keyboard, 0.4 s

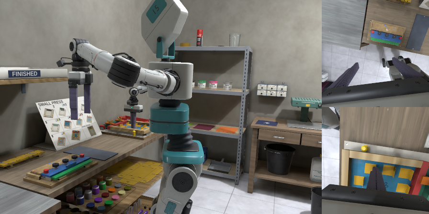R -185 444 1847, 1 100 0, -91 1 41, 0. L -311 196 1036, 0 100 0, 7 0 100, 128. Base. Camera 1275, 0 15 99, 100 -3 0

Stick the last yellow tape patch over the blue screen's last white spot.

R> a1 f3 w1 z12
